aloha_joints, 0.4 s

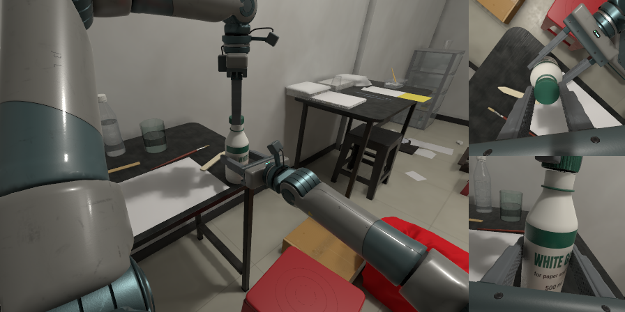R joints 74 -23 -84 66 -121 14 13, 514 549 79, 10 98 -15, 99 -10 0, 68. L joints -14 133 10 89 132 -84 146, 512 541 206, 0 0 -100, -64 -77 0, 40. Torso joints 427. Camera 112 73 438, 56 66 -50, 77 -64 0
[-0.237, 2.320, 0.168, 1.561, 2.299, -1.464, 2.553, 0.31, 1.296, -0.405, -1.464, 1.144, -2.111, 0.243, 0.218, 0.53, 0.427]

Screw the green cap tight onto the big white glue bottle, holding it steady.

[-0.239, 2.312, 0.163, 1.578, 2.291, -1.448, 2.561, 0.24, 1.296, -0.405, -1.464, 1.143, -2.110, 0.243, 0.219, 0.46, 0.427]
